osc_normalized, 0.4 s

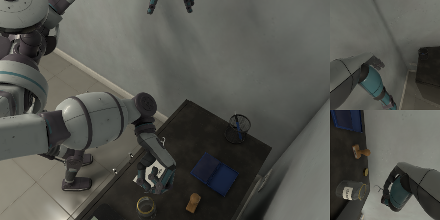R 553 -620 167, -44 -76 -48, 82 -56 12, 0, tips 24 47 134, 28 65 136, 9 56 79. L 692 -41 392, 0 0 -100, -100 0 0, 119, tips 21 14 152, 30 -130 154, 6 -130 154. Camera 561 -874 904, 8 59 -80, 99 -13 1

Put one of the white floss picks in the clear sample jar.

[-0.092, -0.098, -0.188, -0.062, 0.036, 0.005, 1.00, 0.000, 0.000, 0.000, 0.000, 0.000, 0.000, 0.000, 0.000, 0.000, -0.002, 0.001, 0.000, 0.000, 0.000, 0.000, -1.00, 0.000, 0.000, 0.000, 0.000, 0.000, 0.000, 0.000, 0.000, 0.000]
